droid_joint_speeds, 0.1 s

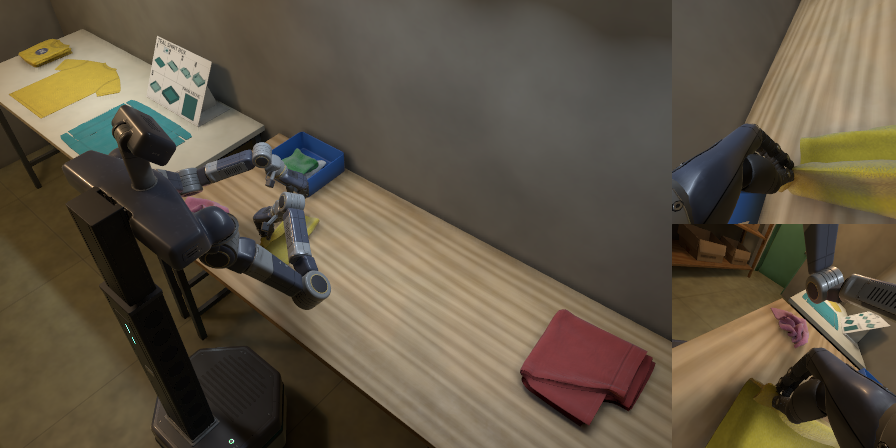R joints 45 51 -82 104 82 -76 -46, 363 -26 893, -2 8 -100, -14 99 8, 2, tips 15 35 125, 21 53 126, 4 52 126, -13 47 122, -28 49 109. L joints 17 53 -58 80 44 -75 -1, 557 11 895, -1 8 -100, -70 71 7, 0, tips 14 -39 125, 21 -53 126, 4 -51 125, -13 -47 122, -28 -49 109. Torso joints 574. Base. Camera -460 -1228 2305, 50 52 -69, 68 -73 -6

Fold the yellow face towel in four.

[-0.28, 0.42, 0.30, 0.12, 0.14, -0.28, 0.46, 1.00, 0.000, 0.000, 0.000, 0.000, 0.000, 0.000, 0.000, 0.000, 0.000, 0.000, 0.000, 0.000, 0.000, 0.000, 0.000, 0.10, 0.22, 0.00, 0.12, 0.31, 0.00, 0.12, 1.00, 0.000, 0.000, 0.000, 0.000, 0.000, 0.000, 0.000, 0.000, 0.000, 0.000, 0.000, 0.000, 0.000, 0.000, 0.000, -0.003, 0.000, 0.000, 0.00]
